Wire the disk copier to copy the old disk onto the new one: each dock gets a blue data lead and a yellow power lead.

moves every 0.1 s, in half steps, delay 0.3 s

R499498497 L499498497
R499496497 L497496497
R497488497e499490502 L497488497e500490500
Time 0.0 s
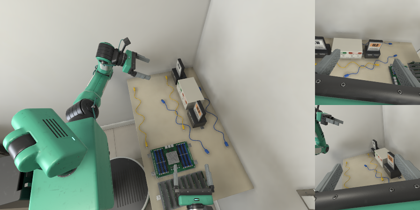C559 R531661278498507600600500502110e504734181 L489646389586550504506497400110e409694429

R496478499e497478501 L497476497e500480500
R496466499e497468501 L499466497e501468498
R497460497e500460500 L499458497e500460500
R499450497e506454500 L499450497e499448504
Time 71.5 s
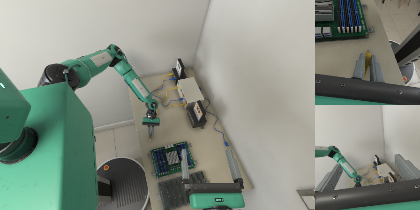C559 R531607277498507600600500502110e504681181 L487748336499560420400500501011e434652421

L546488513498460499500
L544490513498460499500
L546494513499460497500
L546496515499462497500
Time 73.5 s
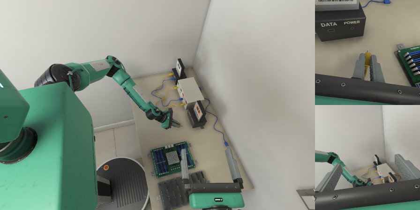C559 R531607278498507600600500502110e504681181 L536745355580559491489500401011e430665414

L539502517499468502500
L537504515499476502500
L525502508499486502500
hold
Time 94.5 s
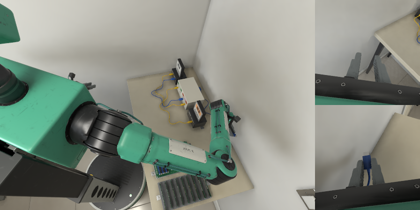C559 R611720333557571458441500419016e554648272 L389710413541558571586500450027e277656386

R488406536496464488500
R485406537496462488500
R485406537497462489500
R485404539499464489500
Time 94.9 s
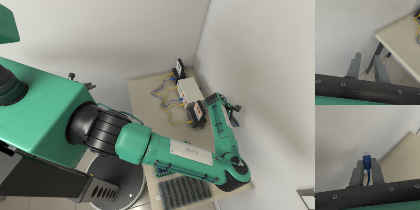C559 R609700340572564474466500406016e557635267 L389710413541558571586500450027e277656386

R483404545500464487500
R479406550500462487500
R477404556500462487500
R476404559502462488500
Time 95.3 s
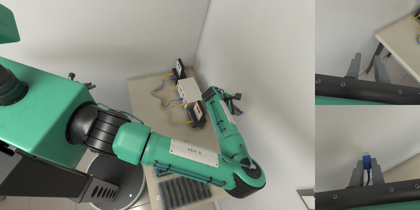C559 R606680349582557494493500400016e559622262 L389710413541558571586500450027e277656386

R472408564504462489500
R470408570504462489500
R468414576503464491500
R467416580505464491500
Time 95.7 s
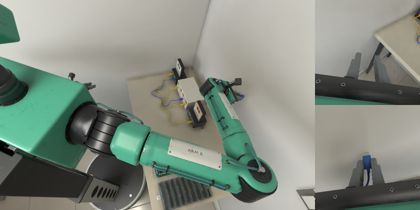C559 R601661361585550518521500402016e559613260 L389710413541558571586500450027e277656386

R464420583505466491500
R461420584505468491500
R463422585507470492500
R464424583507470492500
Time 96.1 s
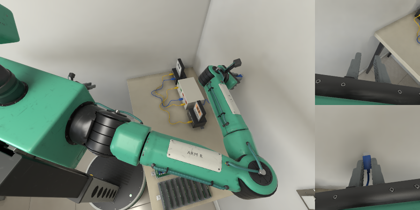C559 R595642377580543542546500411016e560615261 L389710413541558571586500450027e277656386

R462422582506470494500
R460422581506472494500
R460424581506474496500
R456426582506476496500
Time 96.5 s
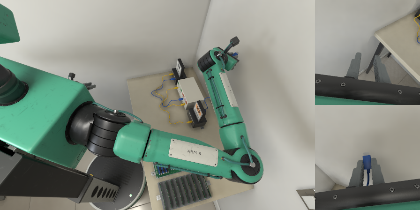C559 R587626396571537561565500424016e561626272 L389710413541558571586500450027e277656386

R445432581504476495500
R436438578503478497500
R423448571505480497500
R413460564505482497500
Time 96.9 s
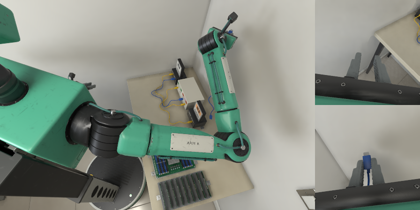C559 R579610414558532575579500438016e561632290 L389710413541558571586500450027e277656386

R401476555503484499500
R401486545503486499500
R435494525
R477498507
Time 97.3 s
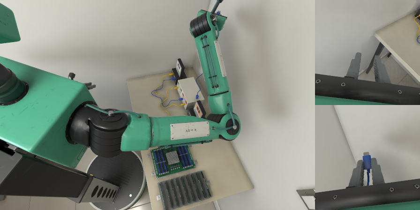C559 R563599430547529583587500451016e558634309 L389710413541558571586500450027e277656386

hold
hold
hold
hold
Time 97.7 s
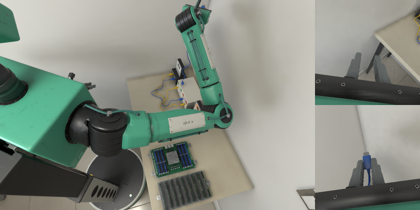C559 R549598436542528586590500456016e556635318 L389710414541558571586500450027e277656386

R499498496
hold
hold
hold
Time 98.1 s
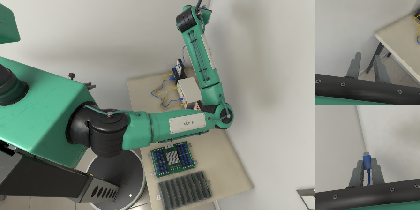C559 R550598436542528586590500456016e556635318 L389710413541558571586500450027e277656386

R453504509500496500500
R406512521500492500500
R384516526500490500500
R384518526500492500500e466522564
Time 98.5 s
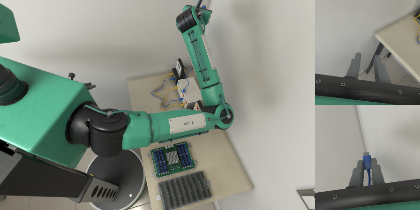C559 R550598436542528586590500456016e556635317 L389710413541558571586500450027e277656386

R387518523497494501500e459522573
R387520521497496501500
R392520521497498501500
R392524519497498501500
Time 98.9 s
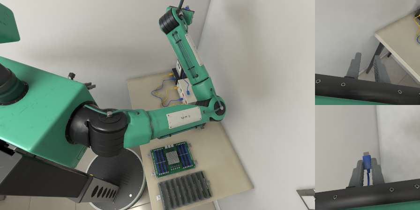C559 R528601441537528589592500462016e551638328 L389710413541558571586500450027e277656386

R392532514497500503500
R399544506495502503500
R419566490495504503500
R444584473495506503500e469550504
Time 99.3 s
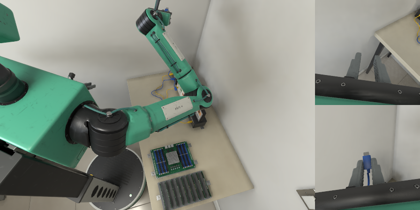C559 R505606445535530589593500464016e541641343 L389710413541558571586500450027e277656386

R479594455493508502500e487558477
R508596446492510504500
R529596440492510504500
R537594439492512504500
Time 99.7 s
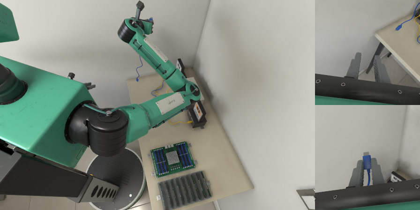C559 R487620444537534587592500461016e532648350 L388710414541558571586500450027e277656386

R540592437492514506500
R539590439490514505500
R541590440490516505500
R542592438492518506500
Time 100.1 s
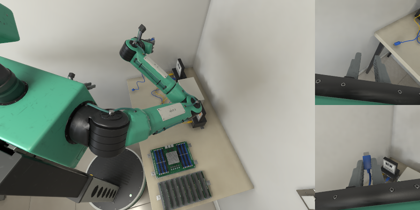C559 R491641432542539582589500454016e535659337 L389710413541558571586500450027e277656386

R543592436492518506500
R540590437489518507500
R540590437489520509500
R540592437490522509500
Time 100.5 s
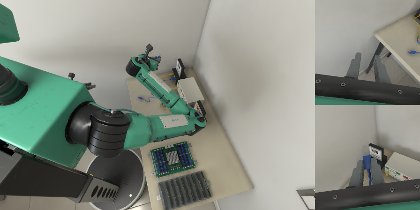C559 R500661420550546573583500444016e539665322 L389710413541558571586500450027e277656386

R541592436491524508500
R541592436490524509500
R541592436490524509500e494516443
R539592435490524511500
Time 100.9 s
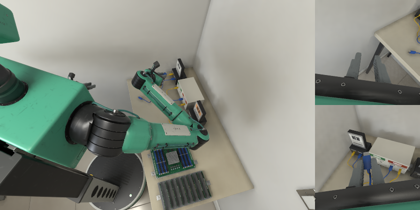C559 R509680407556555562574500433016e541669307 L389710413541558571586500450027e277656386

R539590435492526512500
R538590437492526512500
R539592439494526513500
R543590443494526513500
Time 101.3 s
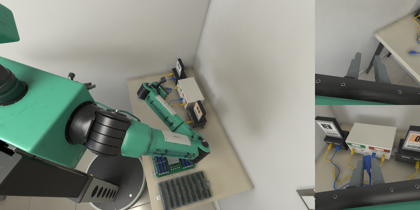C559 R518701393562563547561500420016e541672294 L389710413541558571586500450027e277656386

R546592446494526513500
R549592453494526513500
R556588466496524513500
R559580480499518510500
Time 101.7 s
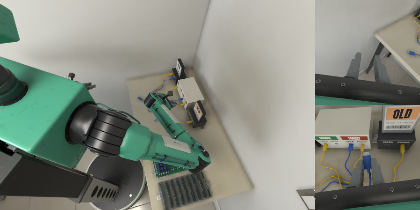C559 R527721381563571531544500410016e540673284 L389710413541558571586500450027e277656386

R555562493498510506500
R544544502
R524520504
hold
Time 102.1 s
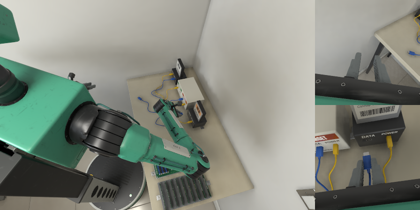C559 R539740374561577518528500404016e538674280 L389710413541558571586500450027e277656386

R499498497
hold
R501498498
R508496501
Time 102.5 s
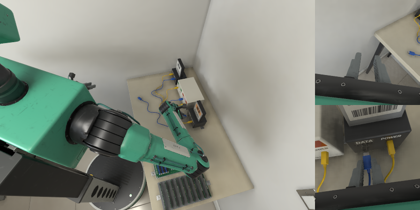C559 R545746374561578516526500404016e538674281 L389710413541558571586500450027e277656386

R516496501502502501500
R516498501
R513498500
R510498501
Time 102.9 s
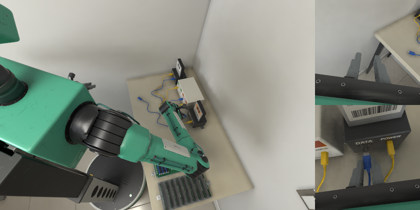C559 R545746374561578516526500404016e538674281 L389710413541558571586500450027e277656386

R510498501
R514500503
R518498502
R522500503
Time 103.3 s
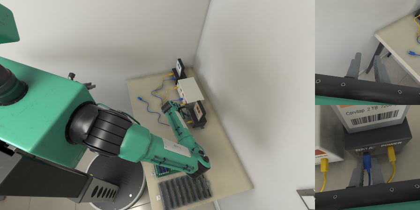C559 R549746375561578516525500403016e539673281 L389710413541558571586500450027e277656386

R524500504
R522500503
hold
R507500498
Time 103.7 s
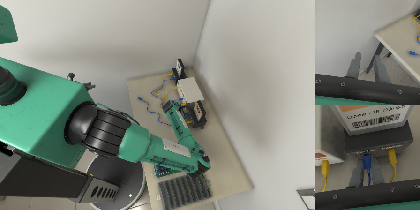C559 R550746376560579516526500403016e540673281 L388710413541558571586500450027e277656386

R499500497
R497500497
hold
hold
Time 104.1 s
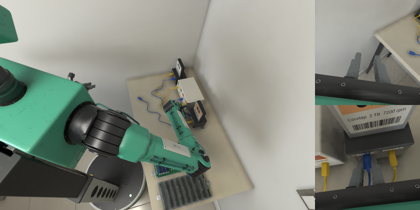C559 R551746376560578516526500403016e540673282 L389710413541558571586500450027e277656386

hold
R499498497499500502516
hold
R499498497
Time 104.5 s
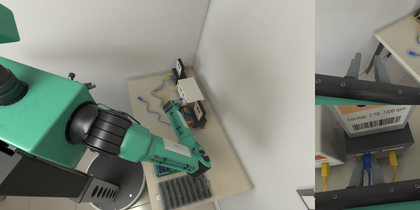C559 R551746376561578517526501403016e540673281 L389710413541558571586500450027e277656386

hold
R497496497
R480482496501498498500
R464466494501492498500
R456464498501480498500
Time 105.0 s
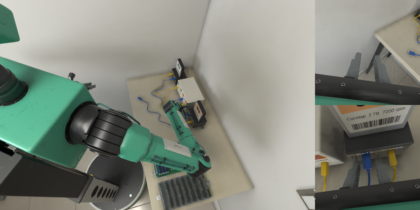C559 R550746376560578516526500403032e540673281 L389710413541558571586500450027e277656386

R459472503501470496500
R459480509501464496500
R455484514501462496500
R456486517501464496500
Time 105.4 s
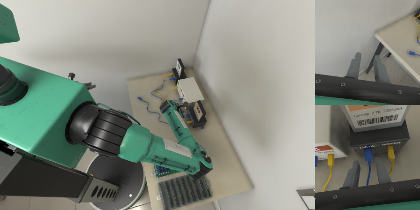C559 R544741375560578521533501406032e541671279 L389710413541558571586500450027e277656386

R454488518501464496500
R453492522503462497500
R454494523503462497500
R454496523503462497500
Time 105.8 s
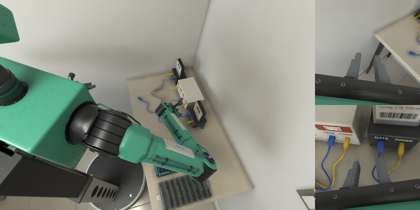C559 R535737378554575537557500418032e543667277 L389710413541558571586500450027e277656386

R454496523505464497500
R454500523504464499500
R454500525503462499500
R454500525503462497500
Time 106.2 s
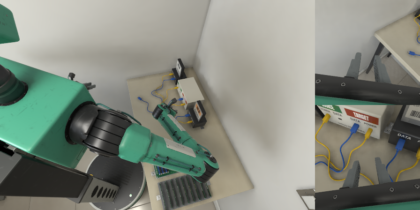C559 R525736383543573552577500437032e544666277 L389710413541558571586500450027e277656386

R454500525505464497500
R453500522504464499500
R451500521504462499500
R453500522504462499500
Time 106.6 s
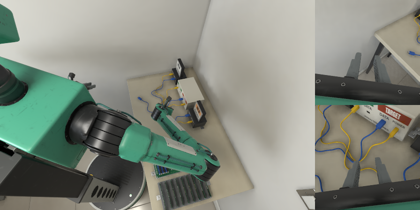C559 R515736388528571564592500460032e545665278 L389710413541558571586500450027e277656386

R453500522504462501500
R453500520504462501500
R453502520504464499500
R451504519504464501500
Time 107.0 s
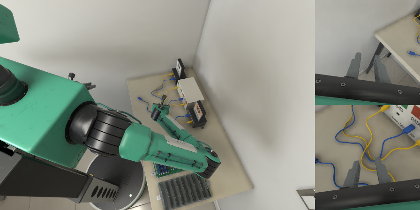C559 R505737393510569572599500486032e546664281 L389710413541558571586500450027e277656386

R451504519504462501500
R454504518504462501500
R452504518504462501500
R452506518504464501500
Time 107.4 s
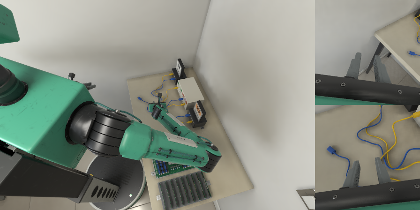C559 R495737398490566574599500514032e548662287 L389710413541558571586500450027e277656386

R452508518504464501500
R453508516503462503500
R454508516503462503500
R454510516503462503500
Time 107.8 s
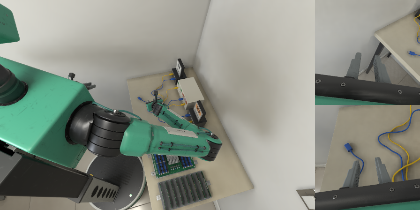C559 R485739402469564570592500540032e550659297 L389710413541558571586500450027e277656386

R458510513501466503500
R477506507500478500500
R492500499
hold
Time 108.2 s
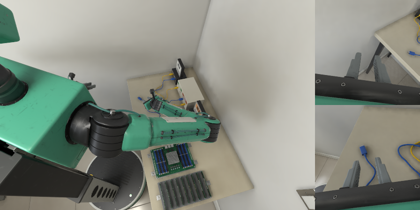C559 R475741406449561561577500564032e550652314 L389710413541558571586500450027e277656386

R499498496
R497502501500500500503
R483512520500496500500
R466524537500492500500
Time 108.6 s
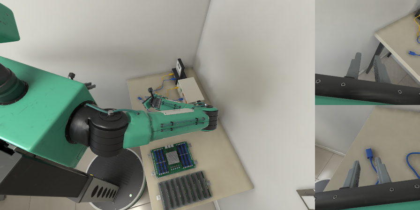C559 R472742407444561556570500571032e549648322 L389710413541558571586500450027e277656386

R458530543500492500500
R465534537500492500500
R476534521
R488532511
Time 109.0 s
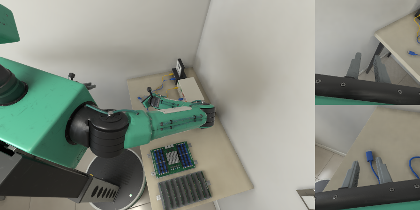C559 R468745411442561554568500573035e546650328 L389710413541558571586500450027e277656386

R495528503500498500500
R496520501
R497510501
hold
